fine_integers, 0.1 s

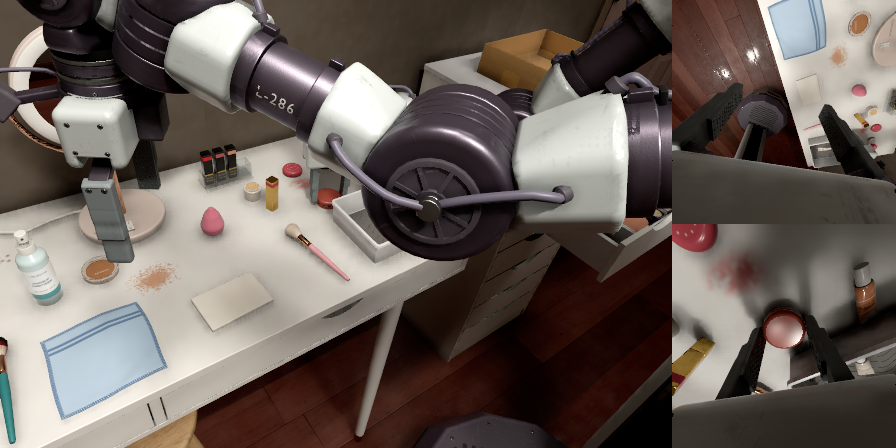R 539 -329 765, 1 -1 -100, -90 -44 0, 52. L 677 104 1037, 0 0 -100, 24 -97 0, 104. Camera 434 435 1359, 8 -75 -65, -98 -18 9
53904,-32879,76474,26661,-16541,161,5162,67654,10383,103674,-31143,-3865,-3,10400

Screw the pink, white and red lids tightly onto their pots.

53504,-32546,75431,22120,-22364,23,3999,67780,10329,103619,-31145,-3866,23,10400
